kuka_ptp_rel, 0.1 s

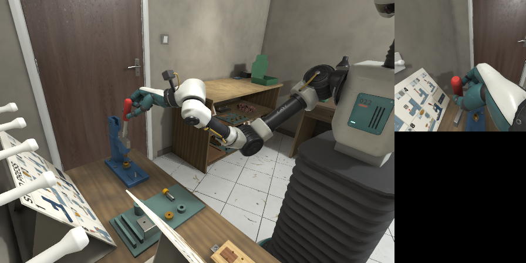R joints 42 19 89 -31 -72 88, 636 -483 317, 74 -21 -63, 1 -94 33, 8, tips 15 31 124, 15 63 126, 7 45 62, -10 43 56, -22 42 51. Torso joints 292. Base. Camera 845 147 559, -56 -71 -42, -80 60 7

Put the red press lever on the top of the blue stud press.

PTP_REL {A1 0.87, A2 1.67, A3 -0.91, A4 1.02, A5 -0.78, A6 -1.26}
GRIP(0.0)
